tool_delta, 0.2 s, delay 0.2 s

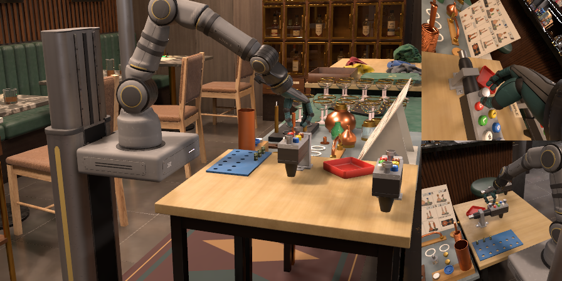R 239 343 1476, -2 100 -2, 97 2 24, 25, tips 12 20 104, 20 58 105, 5 58 105. Base. Camera 488, -1 25 97, 100 3 0

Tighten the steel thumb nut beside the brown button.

R500502502498501384494t501505500i500496500m500495500
